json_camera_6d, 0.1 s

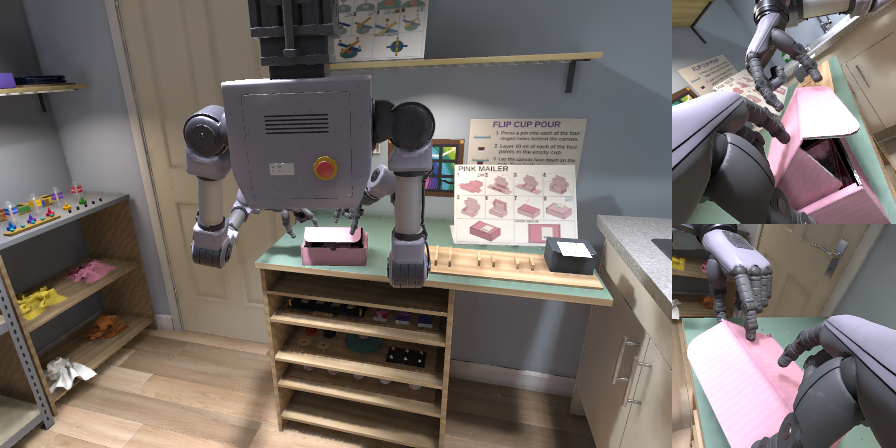R 30 4 1352, -26 91 32, -48 -41 78, 51, tips 15 2 124, 25 91 125, 5 43 74, -11 40 66, -27 37 59. L -108 17 1411, 46 83 31, -89 43 17, 51, tips 15 -1 124, 24 -91 126, 5 -43 74, -11 -40 66, -27 -37 60. Base. Camera 1448, -4 -93 -36
{"right": {"position": [0.030, 0.004, 1.352], "rotation": [-0.840, -0.053, -0.540, -0.476, -0.407, 0.780], "gripper": 0.051, "thumb": [0.015, 0.002, 0.124], "index": [0.025, 0.091, 0.125], "middle": [0.005, 0.043, 0.074], "ring": [-0.011, 0.040, 0.066], "little": [-0.027, 0.037, 0.059]}, "left": {"position": [-0.108, 0.017, 1.411], "rotation": [-0.010, 0.352, -0.936, -0.889, 0.425, 0.169], "gripper": 0.051, "thumb": [0.015, -0.001, 0.124], "index": [0.024, -0.091, 0.126], "middle": [0.005, -0.043, 0.074], "ring": [-0.011, -0.040, 0.066], "little": [-0.027, -0.037, 0.060]}, "base": [0.000, 0.000, 0.000]}

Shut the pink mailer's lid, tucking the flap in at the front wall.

{"right": {"position": [0.030, 0.005, 1.352], "rotation": [-0.837, -0.052, -0.545, -0.483, -0.398, 0.780], "gripper": 0.051, "thumb": [0.015, 0.002, 0.124], "index": [0.024, 0.091, 0.125], "middle": [0.005, 0.044, 0.074], "ring": [-0.011, 0.040, 0.065], "little": [-0.027, 0.038, 0.059]}, "left": {"position": [-0.108, 0.017, 1.411], "rotation": [-0.010, 0.352, -0.936, -0.890, 0.423, 0.169], "gripper": 0.048, "thumb": [0.015, -0.003, 0.124], "index": [0.024, -0.087, 0.126], "middle": [0.005, -0.043, 0.075], "ring": [-0.011, -0.040, 0.066], "little": [-0.027, -0.037, 0.060]}, "base": [0.000, 0.000, 0.000]}
